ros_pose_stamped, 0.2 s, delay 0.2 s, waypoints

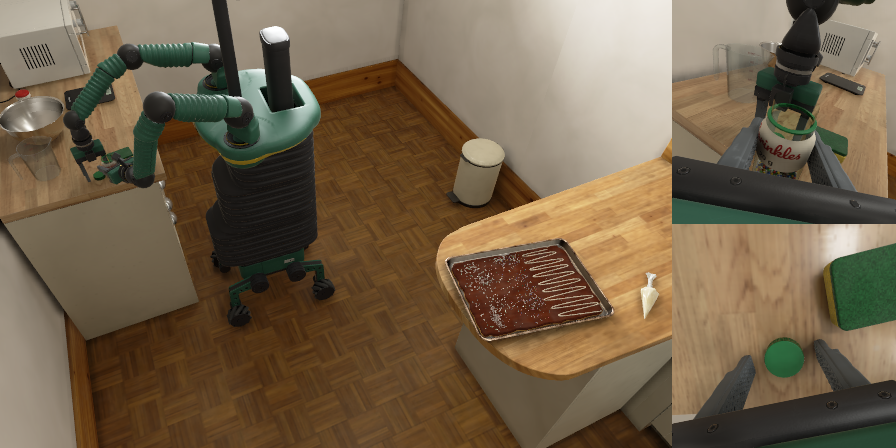R 619 -65 11, 0 0 -100, -98 -22 0, 73. L 552 50 134, 47 -83 -29, -87 -50 0, 51. Base. Camera 281 1712 1383, -24 -63 -73, -93 36 0
right_pose: {position: {x: 0.6188, y: -0.0653, z: 0.0108}, orientation: {x: 0.781, y: -0.625, z: 0.000, w: 0.001}}
right_gripper: {position: 0.0728}
left_pose: {position: {x: 0.5521, y: 0.0504, z: 0.1338}, orientation: {x: 0.696, y: -0.403, z: 0.514, w: 0.299}}
left_gripper: {position: 0.0510}
base: {forward: 0.0000, left: 0.0000, turn_left: 0.000}

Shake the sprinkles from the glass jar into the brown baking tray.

right_pose: {position: {x: 0.6177, y: -0.0654, z: 0.0578}, orientation: {x: 0.743, y: -0.668, z: -0.010, w: -0.041}}
right_gripper: {position: 0.0803}
left_pose: {position: {x: 0.5509, y: 0.0497, z: 0.1347}, orientation: {x: 0.698, y: -0.402, z: 0.513, w: 0.297}}
left_gripper: {position: 0.0369}
base: {forward: 0.0000, left: 0.0003, turn_left: 0.000}
